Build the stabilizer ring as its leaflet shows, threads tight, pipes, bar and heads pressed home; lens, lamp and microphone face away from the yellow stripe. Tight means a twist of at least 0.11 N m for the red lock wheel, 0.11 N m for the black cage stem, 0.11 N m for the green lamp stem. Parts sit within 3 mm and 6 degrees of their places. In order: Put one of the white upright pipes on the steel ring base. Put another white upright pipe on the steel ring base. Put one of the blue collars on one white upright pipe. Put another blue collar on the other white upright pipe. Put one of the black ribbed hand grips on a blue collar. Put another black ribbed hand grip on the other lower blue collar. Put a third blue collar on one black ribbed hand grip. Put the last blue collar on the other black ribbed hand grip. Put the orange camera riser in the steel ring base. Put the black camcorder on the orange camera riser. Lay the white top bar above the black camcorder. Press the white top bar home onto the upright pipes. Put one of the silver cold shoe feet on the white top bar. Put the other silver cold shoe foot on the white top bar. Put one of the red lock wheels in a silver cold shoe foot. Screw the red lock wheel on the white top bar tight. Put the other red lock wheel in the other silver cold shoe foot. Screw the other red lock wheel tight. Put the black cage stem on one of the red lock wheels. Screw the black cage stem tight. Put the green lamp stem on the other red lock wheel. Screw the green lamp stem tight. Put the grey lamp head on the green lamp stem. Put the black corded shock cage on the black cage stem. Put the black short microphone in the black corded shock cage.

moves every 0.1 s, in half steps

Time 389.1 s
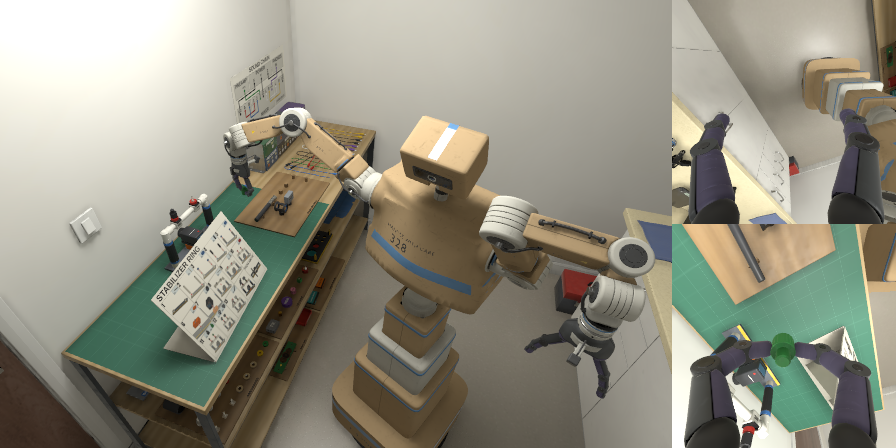C541 R411731568500600500572500431020t500480629i500517630e469648551 L623696361500600500427500569126t500575646i500426647e589629402

R462432473500430500500 L502498501
R476452479499452502500
R487468489499470502500
R497484497499486502500
R500492500500496500500
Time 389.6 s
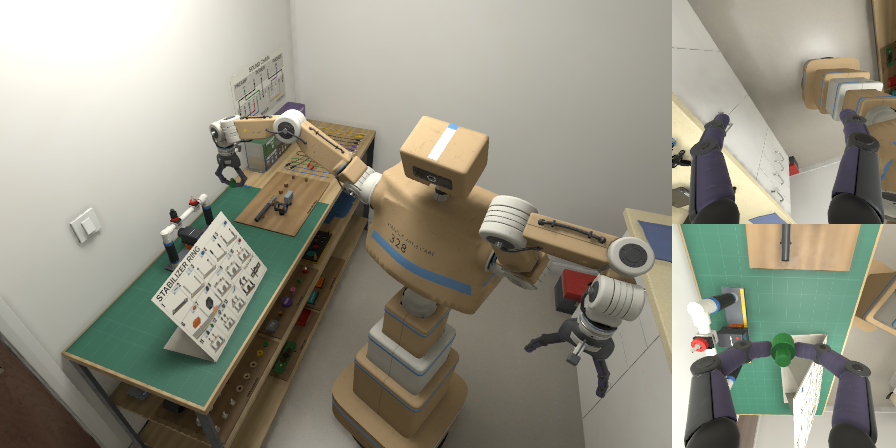C541 R404720564500600500593500464020t500480629i500517630e466647543 L623696361500600500427500569126t500575646i500426647e589629402

hold
hold
hold
B505494500
B514484500
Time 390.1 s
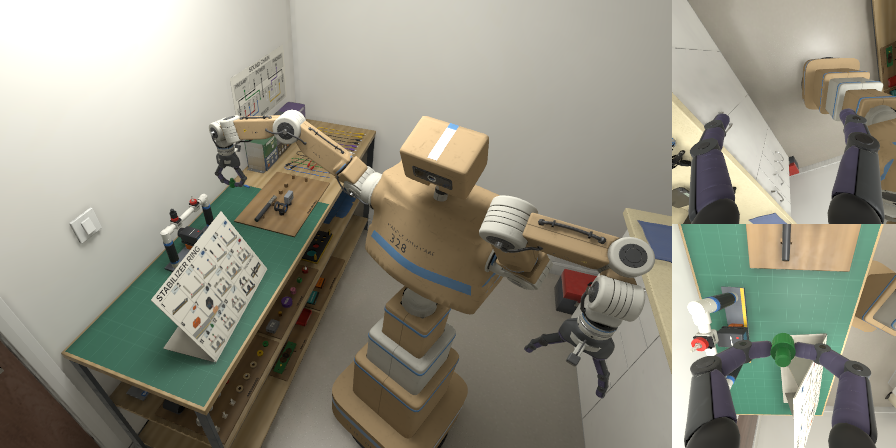C541 R404720564500600500594500465020t500480629i500517630e465648543 L623696361500600500427500569126t500575646i500426647e588629402

R498500501 B525473499
B533464499
B539458499
B540456499
B540457499
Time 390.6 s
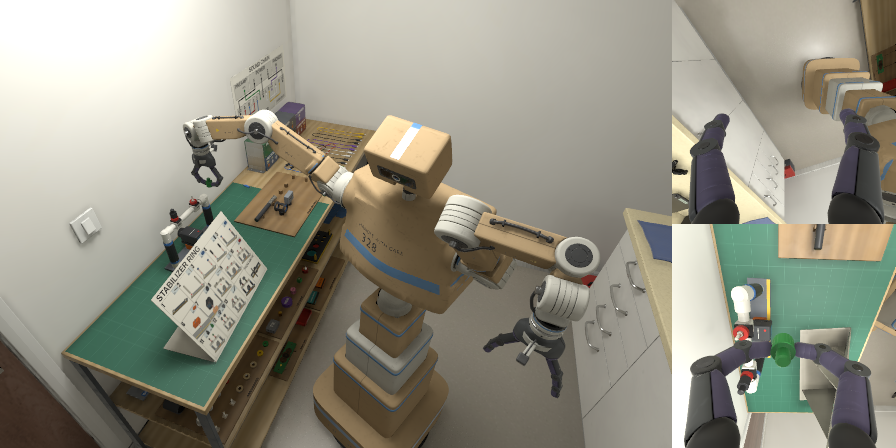C541 R378721564500600500593500464020t500480629i500517630e440648544 L597696361500600500427500569126t500575646i500426647e563629403

B535462499
B527471499
B518481499
hold
hold
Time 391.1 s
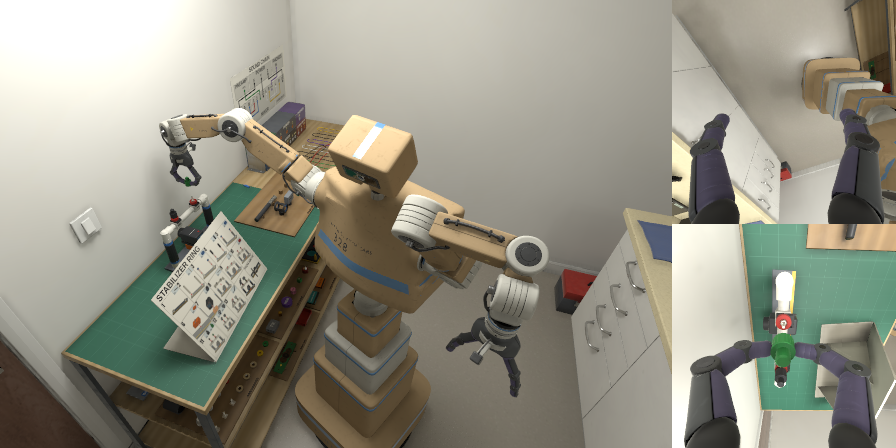C541 R361720565500600500593500464020t500480629i500517630e424647545 L579696361500600500428500569126t500575646i500426647e546629402

hold
hold
hold
hold
hold
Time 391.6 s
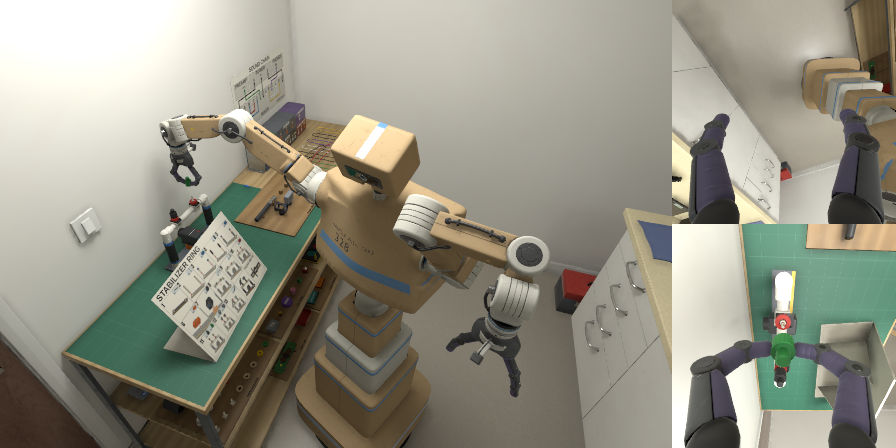C541 R361721565500600500593500464020t500480629i500517630e423648544 L579696361500600500428500569126t500575646i500426647e545629403

hold
hold
hold
R502498499500484500500
R502500499500462500500
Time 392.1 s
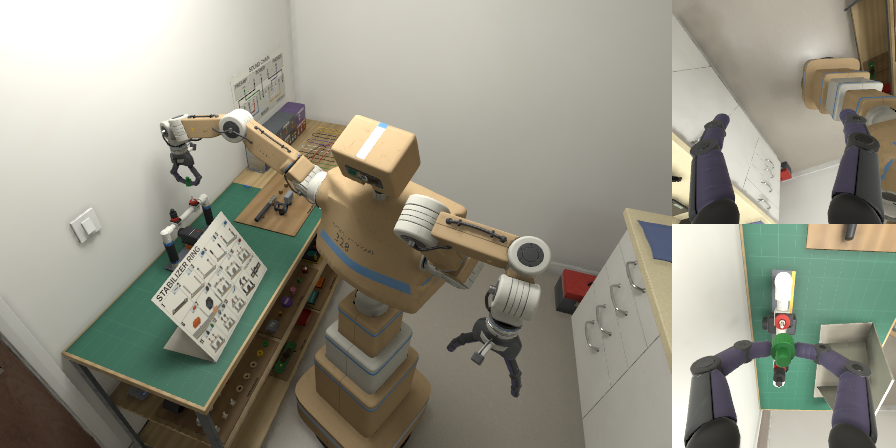C541 R361720565500600500595500468020t500480629i500517630e423648544 L579696361500600500428500569126t500575646i500426647e545629403

R504502499500434500500
R504504499500410500500
R502506499501396502500
R502508499501394502500
R502508499498392501500
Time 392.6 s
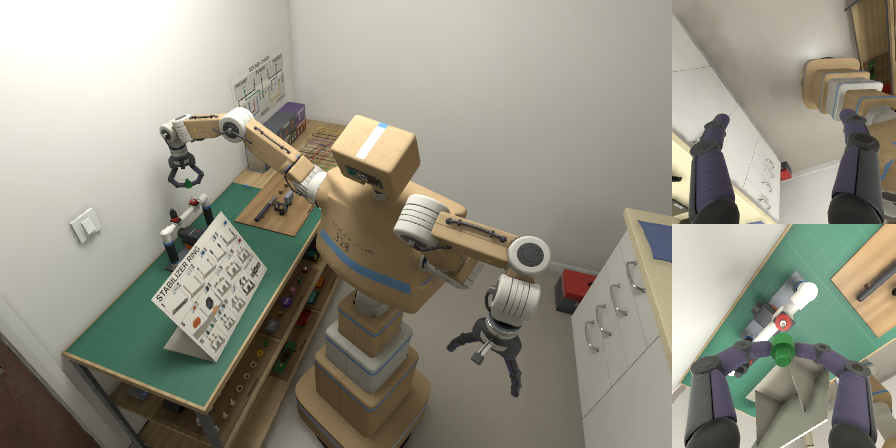C541 R361723565500600501590500543020t500480629i500517630e424647544 L580696361500600500428500569126t500575646i500426647e545629403

R502506501498392501500
R502506501500396500500
R502506499501394502500
R502506499501392502500
R502506499498394501500
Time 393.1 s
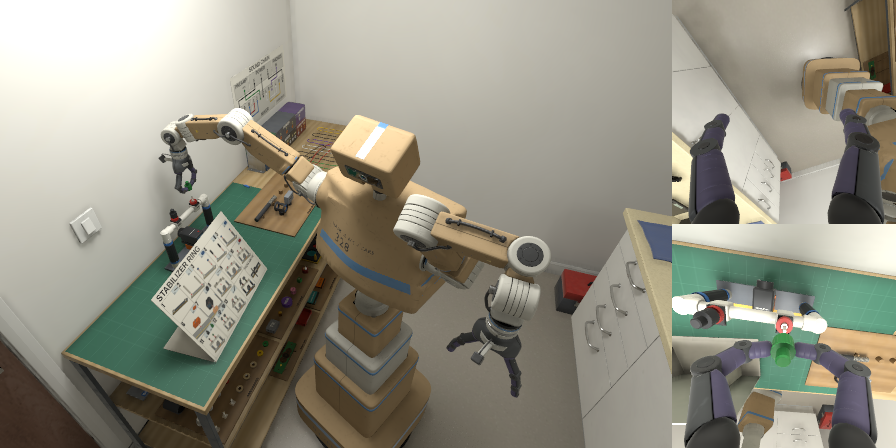C541 R361725565500600501516499599020t500480629i500517630e423648543 L579696361500600500428500569126t500575646i500426647e545629403

R502506499498404501500
R502508499498420501500
R502514499500446500500
R502518499500472500500
R504512501
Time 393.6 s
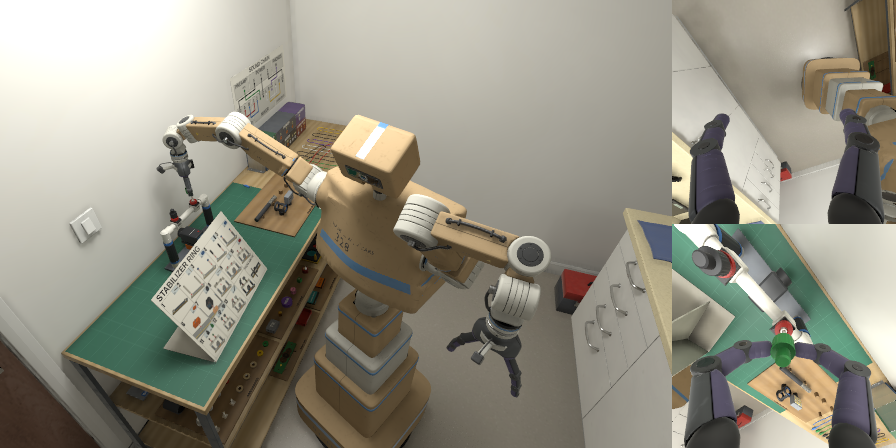C541 R360729565500600501457499590020t500480629i500517630e420652543 L579696361500600500428500569126t500575646i500426647e545629403

hold
hold
R504496499
hold
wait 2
R507506502
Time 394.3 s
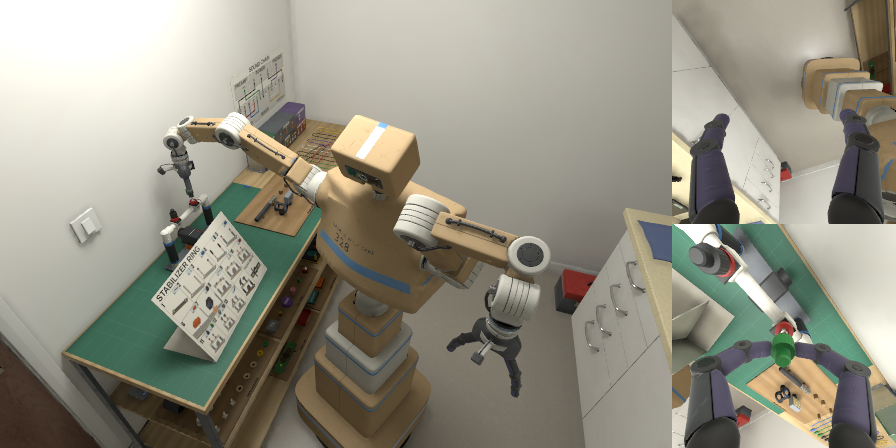C541 R360730565500600500456500590020t500480629i500517630e420652543 L579696361500600500428500569126t500575646i500426647e545629403

R507516504
R507518504
R505516503
R504512501
R504512499
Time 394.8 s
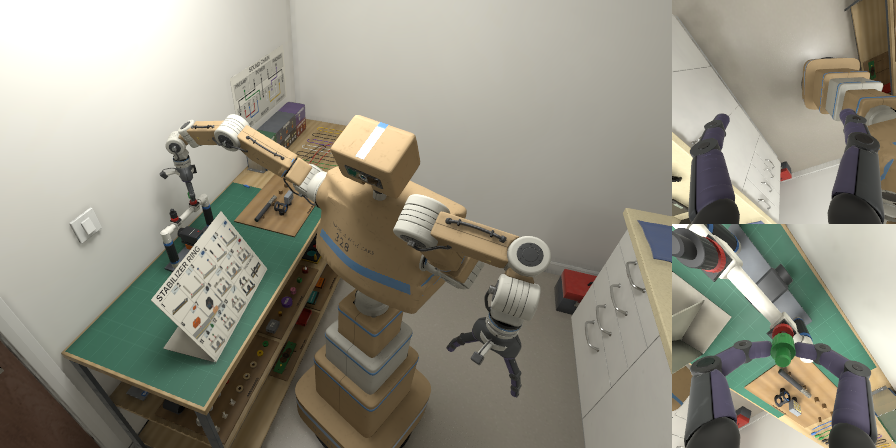C541 R361735566500600500456500590020t500480629i500517630e419653543 L579696361500600500428500569126t500575646i500426647e545629403

R504512499
R504510499
R504504499
hold
hold
R502498499498548501500i500491496
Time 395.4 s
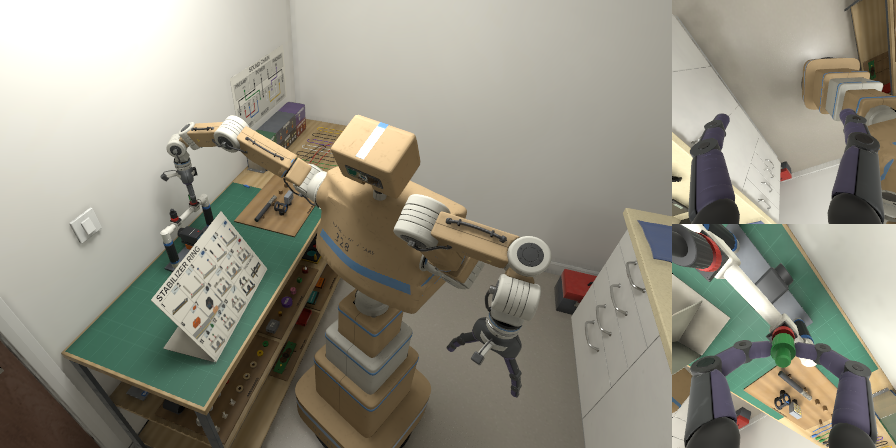C541 R361737565500600500456500590020t500481629i500517630e419654543 L580696361500600500428500569126t500575646i500426647e545629403

R502498499500598500500t500505499
R504498499500622500500
R502498499500626500500t500506498i500491496
R502498499500626500500
R502498499500624500500
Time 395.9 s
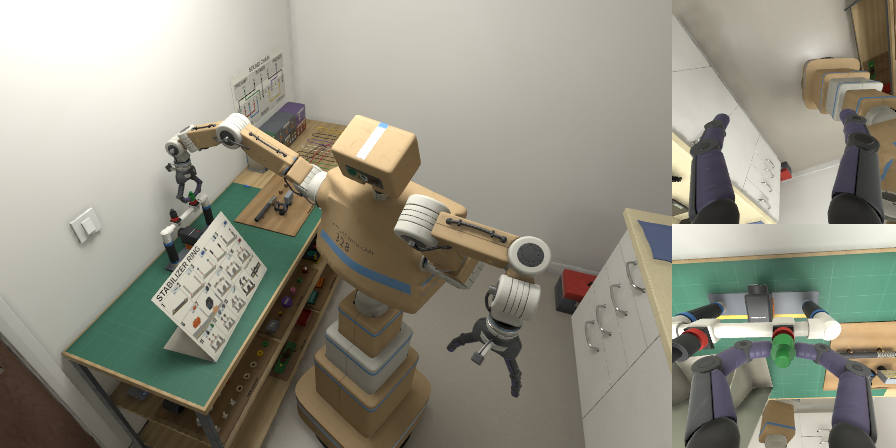C541 R361737565500600499542501591019t500481630i500517630e420652545 L580696361500600500428500569126t500575646i500426647e545629403

R502498499502624499500
R502498499502624499500
R502498501502624499500
R501498502500626500500
R501498502500626500500
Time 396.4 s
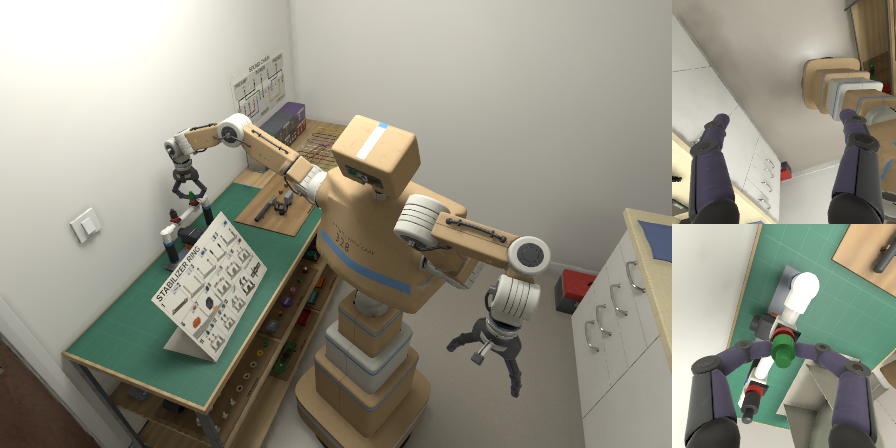C541 R361737565500600500600500492019t500481629i500517630e421653547 L580696361500600500428500569126t500575646i500426647e545629403

R502498501500626500500
R502498501502626499500
R502498501502624499500
R502498501500624500500
R502498501500626500500
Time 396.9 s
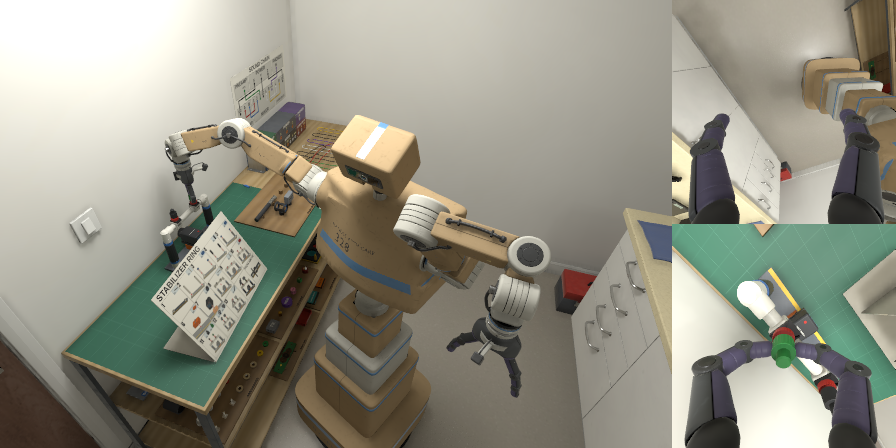C541 R361737565500600500537500407019t500481629i500517630e420657549 L579696361500600500428500569126t500575646i500426647e545629403

R502498501500626500500
R502498501500626500500
R502498501500622500500
R502498499500624500500
R502498499500622500500
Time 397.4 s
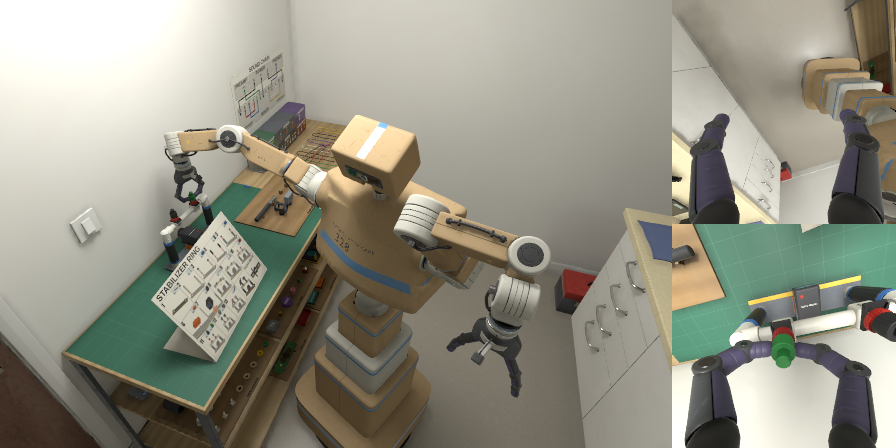C541 R361737565500600500441500419019t500481629i500517630e417662548 L580696361500600500428500569126t500575646i500426647e545629403

R504498499500618500500
R504498499500578500500
hold
hold
hold
R504498499500500500500t500503499i500495498
